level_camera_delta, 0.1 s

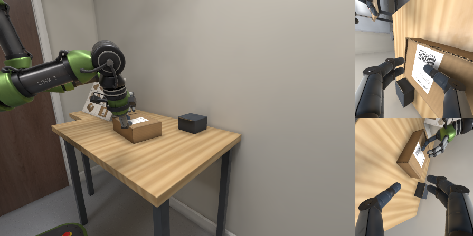R -170 152 594, -1 53 85, 0 -85 53, 53, tips 0 -36 146, 12 35 147, -12 34 147. L -237 209 821, 56 60 -57, -42 80 43, 40, tips 0 29 145, 12 -28 147, -12 -27 147. Base. Camera 325, 0 28 96, 100 0 0

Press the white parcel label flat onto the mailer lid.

R499500499500500500501t500500500i500500500m500500500 L483509487500500500501t500501500i500500500m500500500 B500500500
